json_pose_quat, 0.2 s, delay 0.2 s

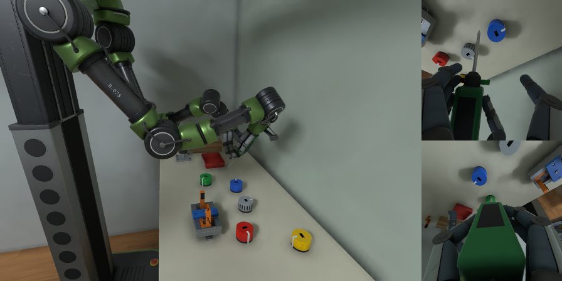R 586 -64 232, -38 32 -87, -64 -77 0, 36, tips 0 -26 145, 12 26 146, -12 26 146. L 583 -17 200, 32 -27 -91, 64 77 0, 103, tips 0 60 146, 12 -59 147, -12 -61 146. Base. Camera 365 -823 538, 12 93 -34, 99 -12 0
{"right": {"position": [0.586, -0.064, 0.232], "rotation": [0.088, -0.909, 0.327, 0.243], "gripper": 0.036, "thumb": [0.000, -0.026, 0.145], "index": [0.012, 0.026, 0.146], "middle": [-0.012, 0.026, 0.146]}, "left": {"position": [0.583, -0.017, 0.200], "rotation": [0.203, 0.331, 0.919, -0.074], "gripper": 0.103, "thumb": [0.000, 0.060, 0.146], "index": [0.012, -0.059, 0.147], "middle": [-0.012, -0.061, 0.146]}, "base": [0.000, 0.000, 0.000]}

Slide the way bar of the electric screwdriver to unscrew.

{"right": {"position": [0.577, -0.081, 0.231], "rotation": [0.087, -0.914, 0.335, 0.212], "gripper": 0.021, "thumb": [0.000, 0.001, 0.134], "index": [0.012, 0.001, 0.137], "middle": [-0.012, 0.002, 0.138]}, "left": {"position": [0.561, -0.026, 0.224], "rotation": [0.203, 0.330, 0.919, -0.074], "gripper": 0.101, "middle": [-0.012, -0.058, 0.146]}}
